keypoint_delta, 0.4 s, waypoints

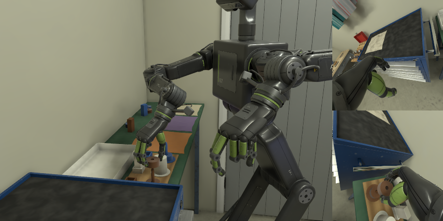R -56 425 894, 0 100 0, -82 0 -57, 41, tips 15 17 124, 24 72 125, 6 73 125, -10 43 56, -22 42 51. L 141 295 592, -1 100 0, 91 1 42, 64, tips 15 -7 125, 24 -86 125, 6 -86 125, -10 -40 66, -22 -39 60. Base. Camera 532, -1 28 96, 100 2 0

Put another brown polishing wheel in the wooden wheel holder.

R500511500488500491512499508t501515498i499493499m500493498r500500500l501499501 L500500500500500500500500500t500500500i500500500m500500500r500500500l500500500 B500500500
